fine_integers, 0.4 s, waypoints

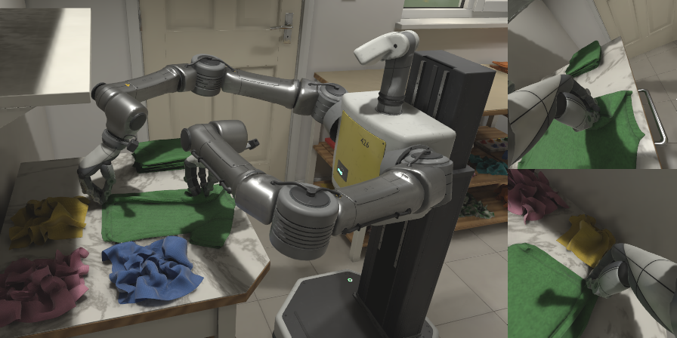R 776 -112 826, -14 -1 -99, 99 -1 -14, 0, tips 19 52 131, 19 61 136, 6 55 133, -11 53 131. L 523 -72 832, 0 0 -100, -40 92 0, 0, tips 18 -47 132, 26 -61 135, 7 -61 135, -11 -56 132. Base. Camera 742 901 1457, -30 -82 -49, -95 31 5
77569,-11245,82647,-21563,-21419,1625,0,1914,5246,13097,1945,6101,13624,557,5462,13262,-1108,5282,13143,52340,-7180,83187,-6388,30756,-50,0,1816,-4714,13211,2572,-6125,13522,681,-6086,13482,-1142,-5623,13156,0,0,0

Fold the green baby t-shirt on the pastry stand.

77567,-11237,82652,-21560,-21419,1621,0,2088,7284,11992,2125,3911,12700,570,5075,13050,-1109,5279,13145,52215,-7758,83685,-6384,30753,-31,0,2117,-7218,11910,2190,-4296,12730,621,-5181,13066,-1143,-5685,13145,-3,6,-3
